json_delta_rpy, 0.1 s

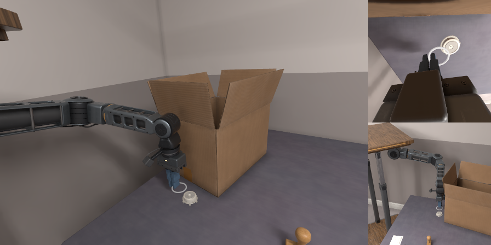R 474 -556 802, 0 0 -100, -70 -71 0, 8. Camera -65 -559 1219, 94 -9 -33, -13 -99 -8

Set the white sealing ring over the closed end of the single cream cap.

{"arm": {"position": {"x": -0.3, "y": -4.3, "z": -2.4}, "grip": 0.06}}
